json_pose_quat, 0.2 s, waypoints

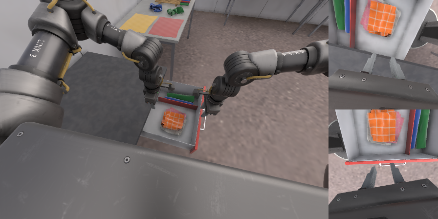R 438 -131 887, 4 8 -100, 99 12 5, 40. L 427 133 898, 0 0 -100, -100 4 0, 40. Base. Head 12 60. Camera 116 14 1402, 49 10 -87, 21 -98 0
{"right": {"position": [0.438, -0.131, 0.887], "rotation": [0.014, -0.661, -0.749, -0.044], "gripper": 0.040}, "left": {"position": [0.427, 0.133, 0.898], "rotation": [0.001, 0.691, -0.723, -0.001], "gripper": 0.040}, "base": [0.000, 0.000, 0.000], "head": [0.210, 1.048]}

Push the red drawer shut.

{"right": {"position": [0.449, -0.153, 0.881], "rotation": [0.030, -0.595, -0.800, -0.078], "gripper": 0.037}, "left": {"position": [0.418, 0.148, 0.904], "rotation": [0.001, 0.698, -0.717, -0.001]}}
